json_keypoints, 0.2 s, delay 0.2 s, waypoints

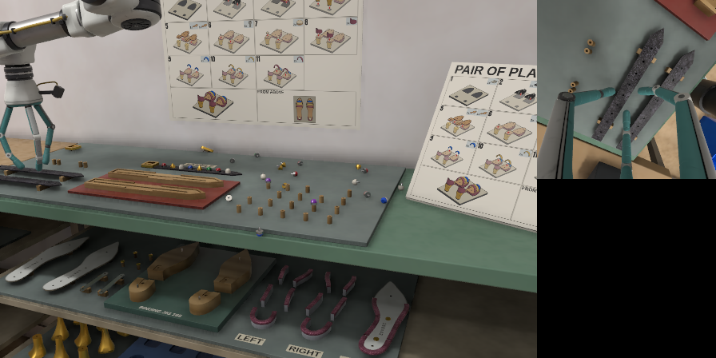R 429 122 44, 0 0 -100, -100 0 0, 50, tips 0 -31 199, 27 16 200, -27 16 200. Base. Camera -452 -863 361, 88 37 -30, 38 -93 -3
{"arm": {"points": [429.4, 122.4, 164.4, 464.3, 122.0, 44.4, 394.4, 122.0, 44.5], "thumb": [0.0, -31.4, 199.4], "index": [27.1, 15.7, 199.6], "middle": [-27.1, 15.7, 199.6]}, "base": [0.0, 0.0, 0.000]}

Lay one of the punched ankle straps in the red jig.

{"arm": {"points": [429.7, 123.3, 147.7, 464.2, 122.9, 27.7, 395.0, 122.9, 27.7], "thumb": [0.0, -31.1, 199.5], "index": [27.5, 15.8, 199.7], "middle": [-27.5, 15.8, 199.7]}, "base": [0.0, -0.1, 0.000]}
